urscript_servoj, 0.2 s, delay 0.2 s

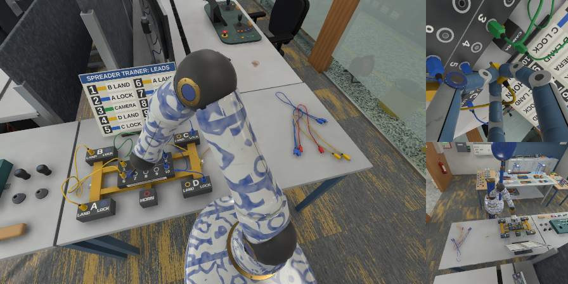R joints -19 34 29 125 -110 37 131, 479 282 925, 62 10 -78, 76 14 63, 5, tips 0 -6 144, 12 5 146, -12 4 146. Torso joints 569. Base. Camera 11 135 1583, 56 -13 -81, -23 -97 0
servoj([-0.3337, 0.5965, 0.5095, 2.1865, -1.9234, 0.6387, 2.2946])
rq_move(246)
set_thumb([0.000, -0.006, 0.144])
set_index([0.012, 0.005, 0.146])
set_middle([-0.012, 0.004, 0.146])
set_torso([0.569])
set_base([0.000, 0.000, 0.0000])

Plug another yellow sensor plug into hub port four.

servoj([-0.3217, 0.6664, 0.5136, 2.2023, -2.0801, 0.6902, 2.4339])
rq_move(255)
set_thumb([0.000, 0.001, 0.141])
set_index([-0.003, -0.002, 0.138])
set_middle([0.003, -0.002, 0.138])
set_base([0.000, 0.000, 0.0001])
